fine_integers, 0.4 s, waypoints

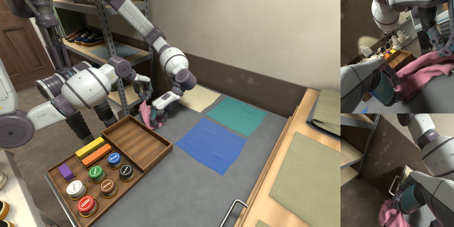R 272 191 74, 8 -2 -100, 21 98 -1, 0, tips 21 49 154, 30 65 155, 6 62 155. L 426 106 25, -6 -19 -98, 39 90 -20, 21, tips 22 -37 153, 30 -79 155, 6 -79 155. Base. Camera 804 -412 606, -39 66 -64, 87 50 -2
27229,19055,7404,3195,30382,-238,0,2145,4852,15357,2984,6548,15516,596,6223,15520,42640,10589,2517,-6255,-30385,3148,2128,2152,-3744,15304,2986,-7893,15496,568,-7930,15471,0,0,0

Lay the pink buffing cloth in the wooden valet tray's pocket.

27254,19062,7405,3198,30381,-240,19,2313,6918,14613,2899,5139,14954,663,5387,15120,42679,11412,2336,-6392,-30343,3288,5742,2142,-1314,15266,2989,-9349,15495,565,-9393,15470,-13,1,-3
